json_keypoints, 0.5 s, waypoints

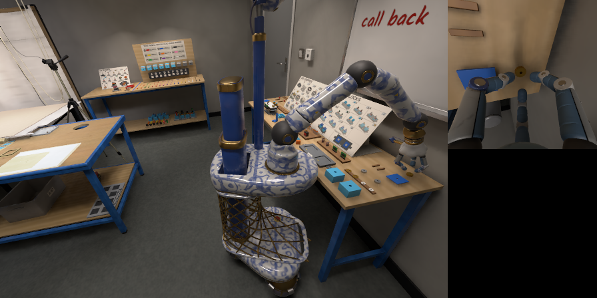R 647 103 773, 32 5 -95, 95 -7 31, 31, tips 0 -23 146, 20 12 147, -20 12 147. Base. Camera -1 -765 1392, -23 82 -53, 97 22 -9
{"arm": {"points": [608.6, 97.1, 886.6, 622.5, 105.0, 765.0, 670.6, 101.3, 780.9], "thumb": [0.0, -23.5, 146.2], "index": [20.1, 11.6, 146.8], "middle": [-20.3, 11.5, 147.0]}, "base": [0.0, 0.0, 0.000]}

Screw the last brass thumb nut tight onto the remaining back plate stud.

{"arm": {"points": [621.6, 96.2, 911.9, 624.4, 85.3, 788.9, 669.8, 120.0, 800.7], "thumb": [0.0, -26.9, 147.2], "index": [23.6, 13.2, 146.8], "middle": [-22.8, 13.5, 147.0]}, "base": [0.0, -0.1, 0.000]}
